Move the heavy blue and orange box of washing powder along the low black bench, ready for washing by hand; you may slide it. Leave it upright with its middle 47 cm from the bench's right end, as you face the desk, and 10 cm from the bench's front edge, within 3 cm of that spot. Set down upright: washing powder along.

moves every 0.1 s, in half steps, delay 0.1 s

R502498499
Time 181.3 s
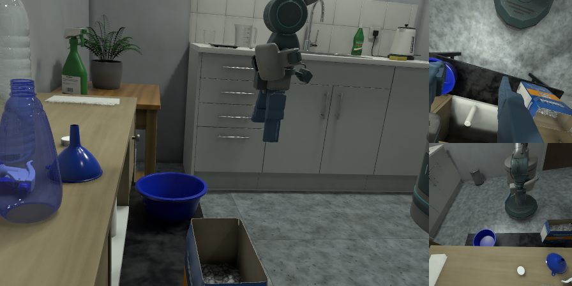C516 R533554451500600500516500401090e598419457

R499498493498500504500
R495500484495500507489
R487502464491500515500
R476508440487498526482
R468510421486498534500
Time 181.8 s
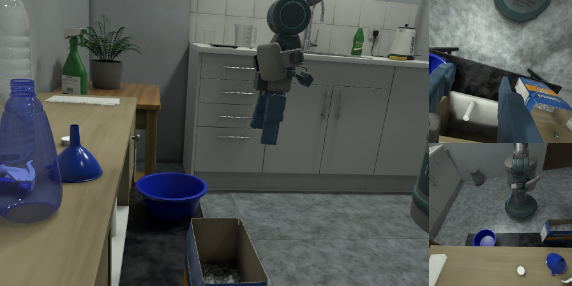C516 R530555444490599494516496401065e599419455

R464512413486500537478
R463512412490500539500
R460514411494500541489
R461516409498498540500
R461518409503500539500
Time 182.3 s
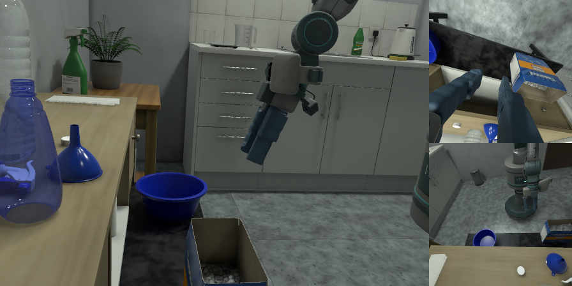C516 R522559425462592488518494402036e599420447

R462518410508500539500
R461518416513502538500
R467516426512502534500
R474512441510502528500
R485506461508500519500
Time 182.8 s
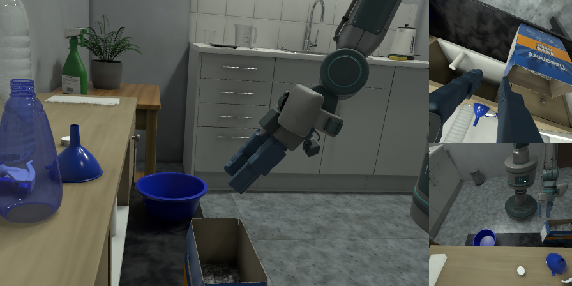C516 R512564404436577495517508402036e596430430

R492502481504500512500
R498498494
hold
R501498502500500500500
hold
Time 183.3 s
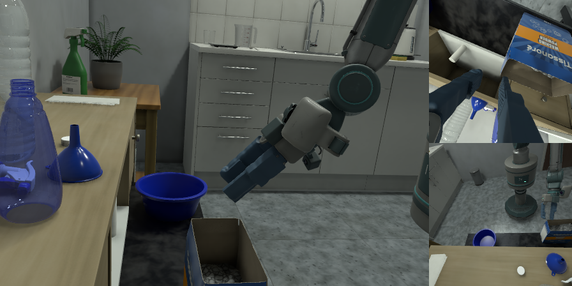C516 R511565400431572497516512402036e595434424

hold
hold
hold
R502496503
hold
